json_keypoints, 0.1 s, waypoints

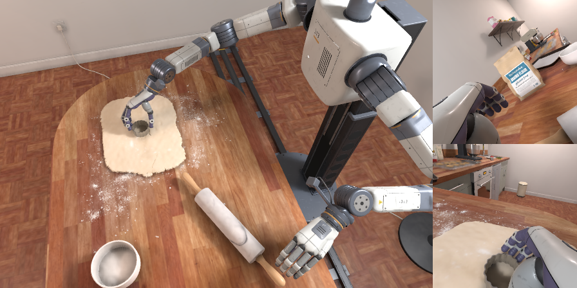R 762 -83 44, 13 51 -85, 99 -6 11, 64, tips 15 6 125, 21 84 126, 4 86 125, -13 81 121, -28 82 109. L 441 537 131, 52 24 -82, -74 -34 -57, 62, tips 15 -8 124, 21 -85 125, 4 -85 125, -13 -85 122, -28 -88 109. Camera 674 707 949, -15 -56 -81, -96 27 -1
{"right": {"points": [746.9, -143.9, 146.1, 720.2, -80.3, 39.3, 803.7, -85.7, 48.4], "thumb": [14.6, 5.7, 124.7], "index": [21.3, 84.2, 125.6], "middle": [3.7, 85.5, 125.3], "ring": [-12.7, 80.5, 121.2], "little": [-28.0, 82.4, 108.9]}, "left": {"points": [378.3, 508.1, 228.8, 410.5, 522.9, 107.0, 471.4, 550.9, 154.1], "thumb": [14.9, -8.1, 123.9], "index": [21.4, -84.7, 125.2], "middle": [3.9, -85.3, 125.0], "ring": [-12.7, -85.4, 121.9], "little": [-27.6, -88.2, 109.2]}}

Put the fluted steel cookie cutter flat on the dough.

{"right": {"points": [733.6, -171.1, 202.3, 694.2, -106.6, 94.2, 802.7, -113.8, 105.7], "thumb": [14.6, -5.3, 124.7], "index": [21.3, 98.6, 125.6], "middle": [3.7, 99.0, 125.4], "ring": [-12.7, 99.0, 121.6], "little": [-27.9, 98.0, 105.9]}, "left": {"points": [378.9, 508.6, 229.6, 409.7, 522.5, 107.3, 471.6, 551.1, 154.2], "thumb": [14.7, -8.0, 123.9], "index": [21.3, -84.1, 125.2], "middle": [3.8, -85.5, 125.0], "ring": [-12.7, -85.3, 122.0], "little": [-27.4, -88.2, 109.3]}}
